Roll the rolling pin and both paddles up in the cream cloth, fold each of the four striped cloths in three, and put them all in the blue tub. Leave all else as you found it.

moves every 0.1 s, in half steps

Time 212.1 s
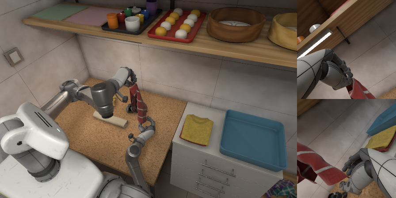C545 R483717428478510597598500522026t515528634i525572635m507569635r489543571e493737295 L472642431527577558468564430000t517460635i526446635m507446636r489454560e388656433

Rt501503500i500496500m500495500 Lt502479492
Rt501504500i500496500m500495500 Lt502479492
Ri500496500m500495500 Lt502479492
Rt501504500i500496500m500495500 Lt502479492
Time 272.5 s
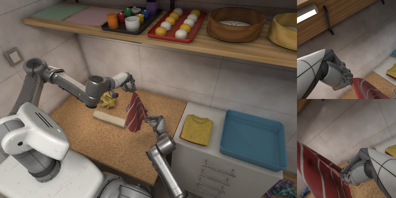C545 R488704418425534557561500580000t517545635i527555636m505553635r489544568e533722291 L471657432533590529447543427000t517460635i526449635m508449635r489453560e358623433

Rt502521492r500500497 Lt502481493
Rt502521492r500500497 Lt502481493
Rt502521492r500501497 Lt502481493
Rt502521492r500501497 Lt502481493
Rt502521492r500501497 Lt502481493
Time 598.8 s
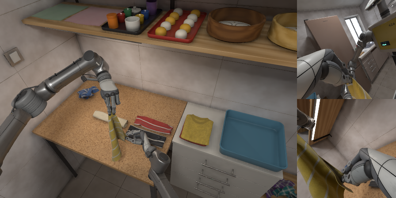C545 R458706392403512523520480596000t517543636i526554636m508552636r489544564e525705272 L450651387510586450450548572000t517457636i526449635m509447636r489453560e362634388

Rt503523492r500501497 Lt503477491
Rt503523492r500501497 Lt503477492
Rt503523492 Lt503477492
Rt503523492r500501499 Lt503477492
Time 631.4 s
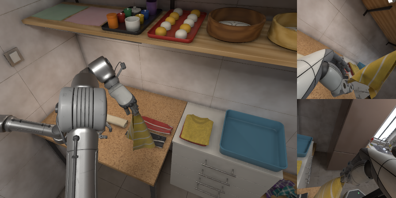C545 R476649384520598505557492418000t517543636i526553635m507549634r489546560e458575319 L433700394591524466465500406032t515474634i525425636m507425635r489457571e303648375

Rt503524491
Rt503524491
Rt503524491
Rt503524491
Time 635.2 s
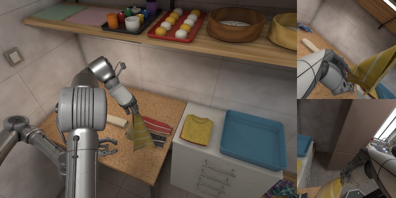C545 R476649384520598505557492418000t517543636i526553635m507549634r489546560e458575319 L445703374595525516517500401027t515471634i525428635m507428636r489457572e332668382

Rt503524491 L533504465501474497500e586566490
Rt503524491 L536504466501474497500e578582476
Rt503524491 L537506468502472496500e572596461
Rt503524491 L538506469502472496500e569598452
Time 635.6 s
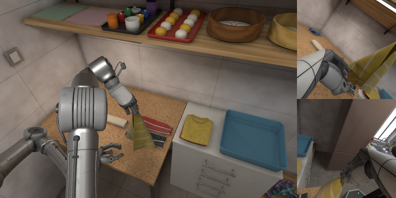C545 R476649384520598505557492418000t517543636i526553635m507549634r489546560e458575319 L453704368590523537538500407027t515471634i525428635m507428636r489457572e348685378

Rt503524491 L537504472502474496500e562590447
Rt503524491 L534504474502478496500e554578444
Rt503524491 L528504480502482496500e542560453
Rt503524491 L521502484502486496500e532544463
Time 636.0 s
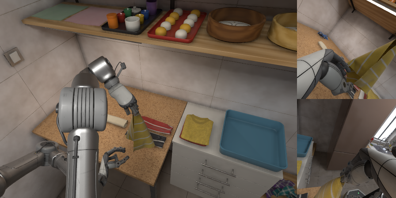C545 R476649384520598505557492418000t517543636i526553635m507549634r489546560e458575319 L458705364585521549550501413027t515471634i525428635m507428636r489457572e360701367

Rt503524491 L513500490501492497500e518524478
Rt503524491
Rt503524491
Rt503524491
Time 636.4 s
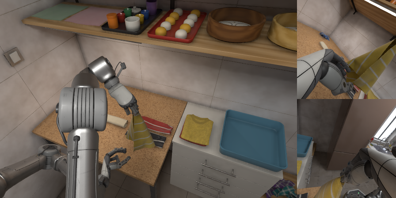C545 R476649384520598505557492418000t517543636i526553635m507549634r489546560e458575319 L460705364583520552553500415027t515471634i525428635m507428636r489457572e363704364

Rt503524491
Rt503524491
Rt503524491
Rt503524491
Rt503524491
Rt503524491 L501498497
Rt503524491
Rt503524491
Rt503524491
Rt503524491
Rt503524491 L503498498
Rt503524491 L507500501e498510492
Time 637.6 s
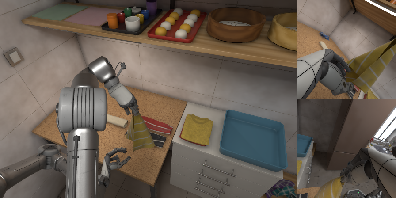C545 R476649384520598505557492418000t517543636i526553635m507549634r489546560e458575319 L460705364583520552553500415027t515471634i525428635m507428636r489457572e363704364

Rt503524491 L513500506e496520484
Rt503524491 L519502510e496528477
Rt503524491 L524504514e498530471
Rt503524491 L527504515e498530469
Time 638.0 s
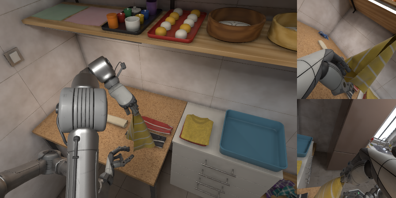C545 R476649384520598505557492418000t517543636i526553635m507549634r489546560e458575319 L464706367583521552553500415027t515471634i525428635m507428636r489457572e362709359

Rt503524491 L527504515e500530468
Rt503524491 L524504514e502530467
Rt503524491 L521502513e503526469
Rt503524491 L517500509e502520476
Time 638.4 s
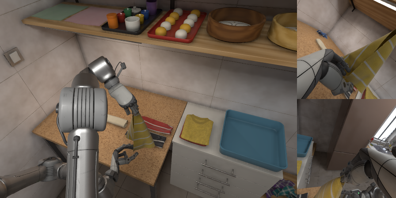C545 R476649384520598505557492418000t517543636i526553635m507549634r489546560e458575319 L469707370583521552553500415027t515471634i525428635m507428636r489457572e363715353

Rt503524491 L511500503e503514485
Rt503524491 L504500500
Rt503524491
Rt503524491
Rt503524491
Rt503524491
Rt503524491
Rt503524491 Lt501496500i500502501m500504500
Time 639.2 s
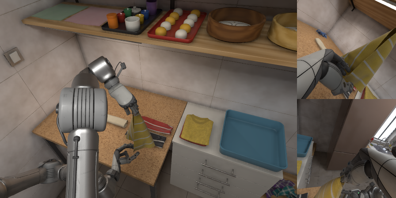C545 R476649384520598505557492418000t517543636i526553635m507549634r489546560e458575319 L470707371583520552553500415027t515471634i525428635m507428636r489457572e363717351

Rt503524491 Lt501494500i500503501m500506500
Rt503524491 Li500505500m500506500
Rt503524491 Lt501495500i500507500m500506500
Rt503524491 Lt501495500i500506500m500506500
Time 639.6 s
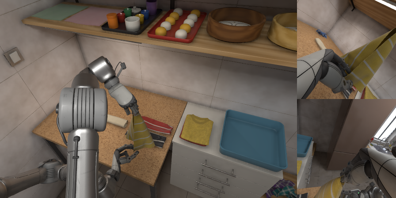C545 R476649384520598505557492418000t517543636i526553635m507549634r489546560e458575319 L470707371583520552553500415015t516465634i525433636m507434636r489457572e363717351

Rt503524491 Lt501495500i500506500m500506500
Rt503524491 Lt501495500i500507499m500506499
Rt503524491 Lt501496500i500507499m500506499
Rt503524491 Lt501495500i500506500m500505500
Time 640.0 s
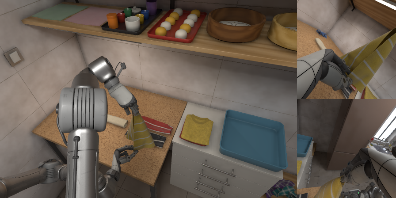C545 R476649384520598505557492418000t517543636i526553635m507549634r489546560e458575319 L470707371583520552553500415003t517460634i525440635m507441635r489457572e363717351

Rt503524491 Lt501495500i500504500m500505500
Rt503524491 Lt501495500i500505500m500505500
Rt503524491 Lt501493500i500506499
Rt503524491 Lt501494499i499503499m500502499
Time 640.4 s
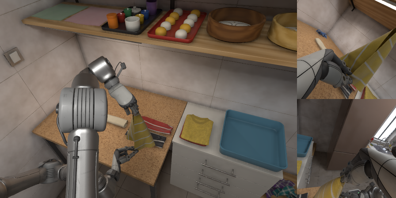C545 R476649384520598505557492418000t517543636i526554635m507549634r489546560e458575319 L470707371583520552553500415000t517458636i527445636m507445637r489457572e363717351

Rt503524491 Lt502488496i498506498m499506497r500500499
Rt503524491 Lt502480493i497509497m499511495r500500497
Rt503524491 Lt503476491i497511496m499512494
Rt503524491 Lt503476491r500500497
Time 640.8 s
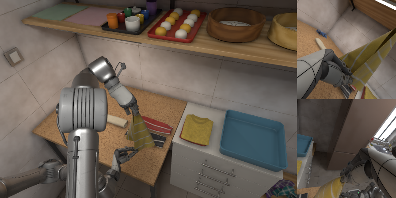C545 R476649384520598505557492418000t517543636i526554635m507549634r489546560e458575319 L470707371583520552553500415000t517458636i526446636m508447636r489457569e363717351

Rt503524491 Lt503476491r500500497
Rt503524491 Lt503476491r500500497
Rt503524491 Lt503476491i496510496r500500497
Rt503524491 Lt503476491r500499497
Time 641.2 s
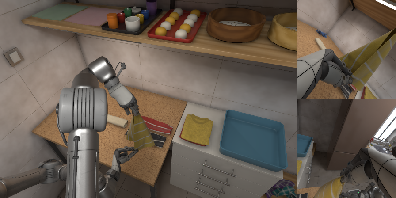C545 R476649384520598505557492418000t517543636i526554635m507549634r489546560e458575319 L470707371583520552553500415000t517458636i527446636m509447636r489457566e363717351

Rt503524491 Lt503476491r500499497
Rt503524491 Lt503476491r500499497
Rt503524491 Lt503476491r500499497
Rt503524491 Lt503476491
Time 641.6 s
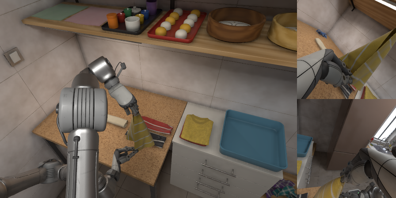C545 R476649384520598505557492418000t517543636i526554635m507549634r489546560e458575319 L470707371583520552553500415000t517458636i526447635m509447636r489455562e363717351

Rt503524491 Lt503476491r500499499
Rt503524491 Lt503476491r500499499
Rt503524491 Lt503476491
Rt503524491 Lt503476491
Rt503524491 L497498499502502499500t503476491
R501500493503500501500t503524491 L490500503501508497500t503476491
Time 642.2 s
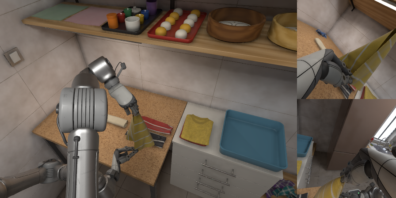C545 R476649384520598505557493418000t517543636i526554635m507549634r489546560e458575319 L470707371584520551552500415000t517458636i526447635m509447636r489454560e363717351

R501502490505498504500t503524491 L482500508500514496500t503476491
R501502490504496507500t503524491 L475498512502518495500t503476491
R500504488505496509500t503524491 L470496517503522494500t503476491
R502506487505494509500t503524491 L467496519503526494500t503476491
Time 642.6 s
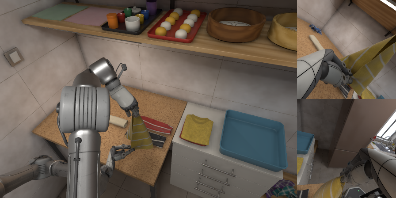C545 R476650382515598509559498420000t517543636i526554635m507549634r489546560e460573317 L465707374591516539540499408000t517458636i526447635m509447636r489454560e351714355

R504506486505494509500t503524492 L467496519501528493500t503476491
R506506485506494510500t503524492 L467496519502530495500t503476491
R506506485506494510500t503524492 L467496519502528496500t503476491
R506506485506492510500t503523491 L469494518501528497500t503476491
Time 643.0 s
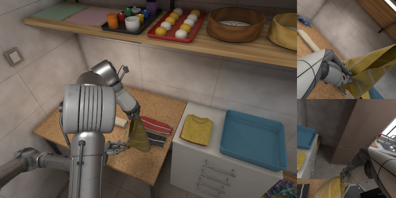C545 R477652380508599513563505423000t517543636i526554636m508549634r489546560e464569313 L458706377597512520521499402000t517458636i526446635m509447636r489454560e334706361

R504506486505492509500t503523491e515490489 L471494519501528497500t503476491
R504506486505492509500t503523491e515490489 L473494518502528499500t503476491
R504508486506494510500t503523492e519492489 L473494518503526501500t503476491
R506508487504494511500t503523492 L475492517503526501500t503476491
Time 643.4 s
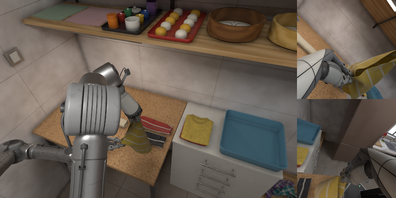C545 R477654378500599517566513426000t517543636i526554636m508549634r489546560e468565309 L453705380599511502502500400000t517458636i526446635m509447636r489454560e320694366

R508506486503492510500t503523492 L479492516504528502500t503476491e459428525
R507506489505492509500t503523492 L480492518505528504500t503476491e468416532
R505506488506492510500t503523492 L480492518506528506500t503476491e475412533
R505506488504492511500t503523492 L482490517505528509500t503476491e480412530
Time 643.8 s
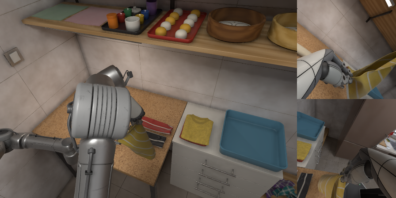C545 R478655377492598520570519431000t517543636i526554636m508550634r489546560e473563306 L448704384597514482482502402000t517458636i526446636m509447636r489454560e313679372

R506504487503492510500t503523491 L482488517506528510500t503476491e485412527
R507506489503490510500t503523491 L483486519509530511500t503476491e492418523
R506506490504490511500t503523491 L485486518509530511500t503476491e495424519
R506506490504492511500t503523492 L485486518507528512500t503476491e497432515
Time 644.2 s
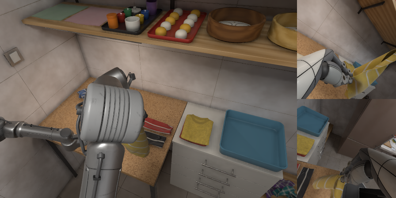C545 R478657375484596521572526436000t517543636i526554636m508549634r489546560e478562303 L445702387590523464462505408000t517458636i526446636m509447636r489454560e310662376

R506506490503492510500t503523492 L487486517508528514500t503476491e501438513
R507506489503490510500t503523492 L487484514508528514500t503476491e504444511
R506506490503490510500t503523492 L489482513509526516500t503476491
R507508489503492510500t503523492 L490484510507522517500t503476491
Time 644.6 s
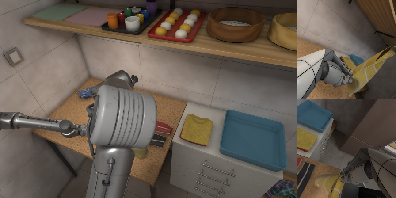C545 R479658374477595522574532441000t517543636i526554636m508550634r489546560e484562300 L442700389581532450446505416000t517458636i526446636m509447636r489454560e310650378

R507508489503492510500t503523492 L490484510504518516500t503476491
R507508489503492510500t503523491 L492482509504516516500t503476491
R507508489505492509500t503523491 L494482506504514516500t503476491
R507510489505492509500t503523491 L495482503503512517500t503476491
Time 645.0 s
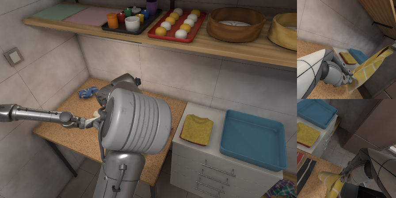C545 R480661372469592523575539447000t517543636i526554636m508550634r489546560e489562297 L439697392569543442435500424000t517458636i526446636m509447636r489454560e312640380

R509510488504492507500t503523492 L496482500500510521500t503476491e523442508
R509510488504492507500t503523492 L496480500499508523500t503476491
R510512490504492507500t503523492 L497478499500506525500t503476491
R510512490505492509500t503523492 L497478499502506529500t503476491
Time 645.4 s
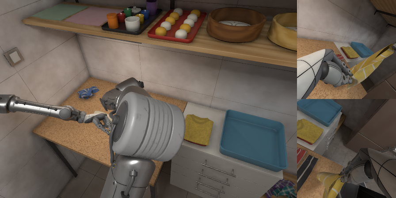C545 R481663371463590523576543451000t517543636i526554636m508550634r489546560e494563295 L438694392559552439432491427000t517458636i526446636m509447636r489454560e317625381

R512514489506492506500t503523491 L497478499502506531500t503476491
R511514487506494506500t503523491 L497476499502506531500t503476491
R511514487504494507500t503523491 L499476498502506531500t503476491
R509512488504492507500t503523492 L498476497504504532500t503476491
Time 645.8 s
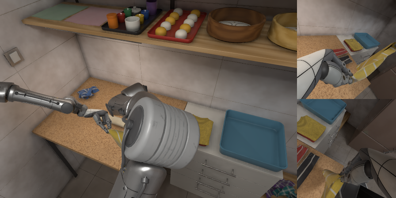C545 R483666369457587524576549457000t517543636i526554636m508550634r489546560e499564292 L436690393543565437434475430000t517458636i526446636m509447636r489454560e327606380

R508514491503492505500t503523492 L500478496506504531500t503476491
R507514489505494504500t503523492 L502478495508504530500t503476491
R507514489502494503500t503523491 L501482493509506527500t503476491
R506514490502494503500t503523491 L501482493512506525500t503476491
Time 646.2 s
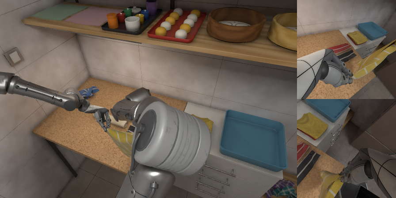C545 R485669367453585523576552462000t517543636i526554636m508550634r489546560e503565291 L435687392527575440437466430000t517458636i526446636m508447636r489454560e338591375

R504516491502494503500t503523491 L502482492515506526500t503476491e570436469
R503518489502494503500t503523492 L501480490519506529500t503476491
R505518488502492503500t503523492 L503478489522506527500t503476491
R503516489502492503500t503523492 L502480487524508526500t503476491
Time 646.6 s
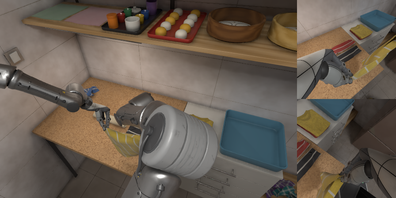C545 R485673366450584522577555467000t517543636i526554636m508550634r489546560e506567290 L435684391510586450441464427000t517458636i526446636m508447636r489454560e352576367

R501518490502494503500t503523492e507508508 L501482486524508526500t503476491
R501518490501494502500t503523491 L499484487524506523500t503476492
R500516491t503523491 L498486488523506517500t503476491
R500514488501496502500t503523491 L496490489522506510500t503476491e555468451
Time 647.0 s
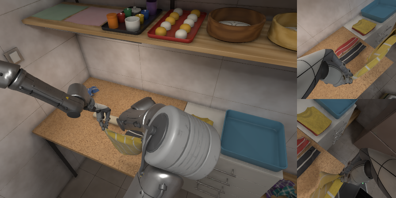C545 R486677364448583521577556470000t517543636i526554636m508550634r489546560e507568291 L434681390495593465443468425000t517458636i526446636m508448636r489454560e369564354

R498512488t503523492 L493494488519504505500t503476491e505488484
R496510489t503523492 L490496487516502500500t503476491e454508519
R493508488t503523492 L489500481515500494500t503476491e417526545
R490506487t503523492 L486502476518496487500t503476491e395544562
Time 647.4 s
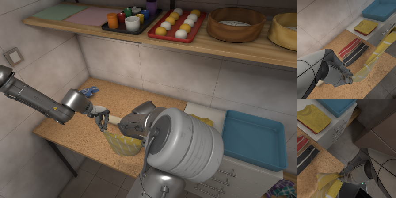C545 R485680362447582520577557471000t517543636i526554636m508550634r489546560e508568290 L433681387494597477442478422000t517458636i526446635m508448636r489454560e363563354

R490506483t503523491 L485502474522492485500t503476491e392560568
R494504481t503523491 L488498475521490484500t503476491e403570564
R495504482t503523491 L490498478519490485500t503476491e425568554
R497502486t503523492 L492500482516492488500t503476491e449556540
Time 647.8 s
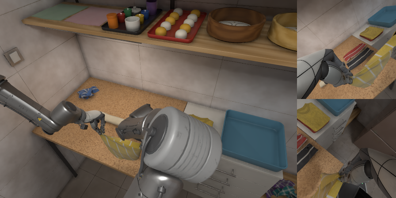C545 R484681359447583520577556471000t517543636i526554636m508550634r489546560e508567289 L431681383505599492446496416000t517458636i526446635m508448635r489454560e344575365

R498502488t503523492 L495500487511494491500t503476491e469540527
Rt503523492 Lt503476491
Rt503523492 Lt503476491
Rt503523491 L499498498t503476491
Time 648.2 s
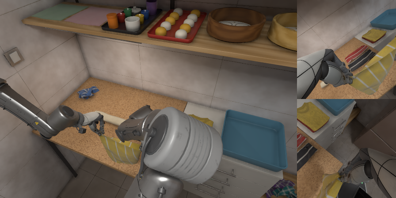C545 R484681358447583520577556471000t517544636i526554636m508550634r489546560e508567289 L431681382508600495448500415000t517458636i526446635m508448635r489454560e340580368

R499498498t503523491 Lt503476491
Rt503523491 Lt503476491
Rt503523492 Lt503476491
Rt503523492 Lt503476491
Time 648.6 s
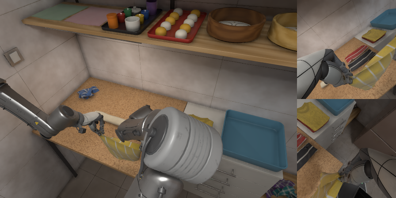C545 R484681358447583520577556471000t517543636i526554636m508550634r489546560e508567289 L431681382508600495447500415000t517458636i526447635m508448635r489454560e340580368

Rt503523492 Lt503476491
R499498498t503523491 Lt503476491
R497498499t503523491 Lt503476491
Rt503523491 Lt503476491
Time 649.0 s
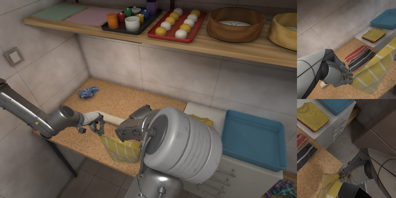C545 R484681358447583520577556471000t517543636i526554636m508550634r489546560e507567289 L431681382508600495447500415000t517458636i526447635m508448635r489454560e340580368

Rt503523492 Lt503476491
Rt503523492 Lt503476491
Rt503523492 Lt503476491
Rt503523492 Lt503476491
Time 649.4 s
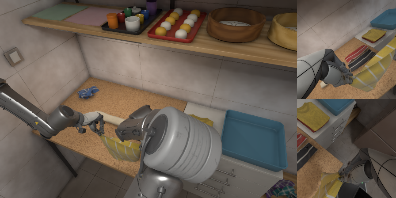C545 R483681358447583520577556471000t517543636i526554636m508550634r489546560e507567289 L431681382508600495447500415000t517458636i526447635m508448635r489454560e340580368

Rt503523491 Lt503476491
Rt503523491 Lt503476491
R501500497499504503500t503523491 Lt503476491
R501500497498508505500t503523492 Lt503476491
